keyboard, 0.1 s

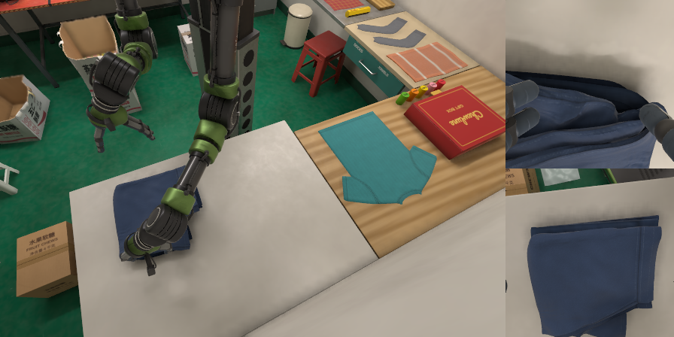R -360 608 435, 0 100 0, 91 0 41, 126, tips 0 -75 146, 12 74 147, -12 74 147. L -279 776 137, -17 99 -2, -91 -16 -37, 78, tips 0 48 146, 12 -47 147, -12 -47 147. Base. Camera 865, 4 87 50, 100 -5 0

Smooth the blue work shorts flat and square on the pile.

L> d1 f3 w1 z2
